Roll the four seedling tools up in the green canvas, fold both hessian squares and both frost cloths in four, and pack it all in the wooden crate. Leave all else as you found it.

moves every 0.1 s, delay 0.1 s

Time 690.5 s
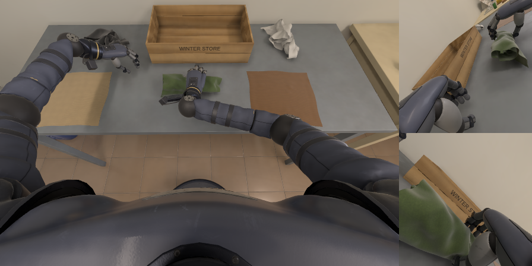C566 R497636377516582555501444583058t515510625i521583626m504583625r487577622l473580609e566604303 L424631394520597513419524446030t515476624i521431625m504430625r487430622l472428610e393577300 E500566

hold
hold
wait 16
R500501497
R500502494499499500500
R500503492
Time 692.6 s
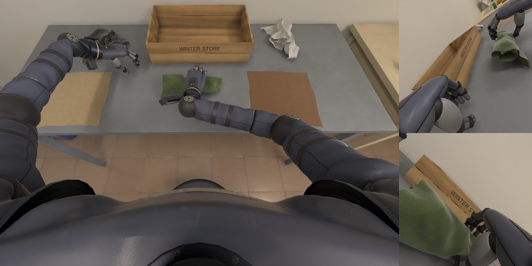C566 R497636377516582555501444583058t515510625i521583626m504583625r487577622l473580609e566604303 L424631394520597513419524446030t515476624i521431625m504430625r487430622l472428610e393577300 E500566

R501504491498500501500
R501505491497500502500
R501505492497499501500
R500504493495499501500
R500503494492500501500
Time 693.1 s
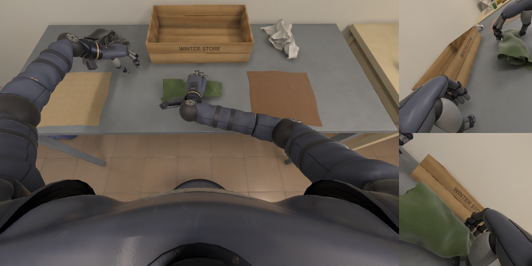C566 R497638372514584552500447585058t515510625i521583626m504583625r487577622l473580609e568605301 L424631394520597513419524446030t515476624i521431625m504430625r487430622l472428610e393577300 E500566

R500503495490500501500
R499503496489500501500e501496505
R500502497489500501500
R500502498489500501500
R500502499490500501500
